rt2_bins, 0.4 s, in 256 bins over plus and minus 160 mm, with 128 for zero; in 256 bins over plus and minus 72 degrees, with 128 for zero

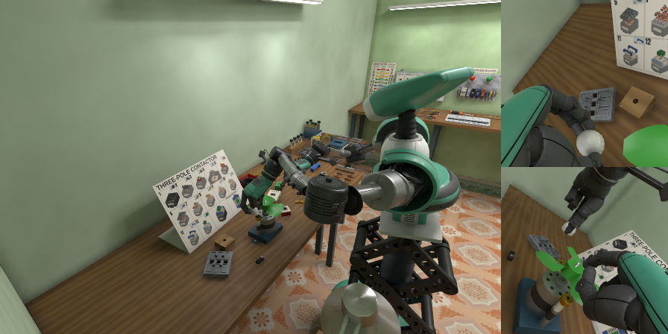R 432 71 977, 24 35 -91, 49 76 42, 0, tips 33 78 94, 29 110 121, 5 40 64, -10 37 59, -22 37 54. L 501 281 988, 2 -1 -100, -59 -81 0, 24, tips 15 -27 124, 23 -66 125, 7 -67 125, -10 -42 56, -22 -42 51. Base. Camera 112 1028 1578, 42 -79 -44, -89 -45 -4

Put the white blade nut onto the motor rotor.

0 128 128 128 128 128 128 255 128 128 128 128 128 128 128 128 128 128 128 128 128 128 128 126 86 134 128 129 202 229 128 128 128 128 128 128 128 128 128 128 128 128 128 128 128 128 128 128
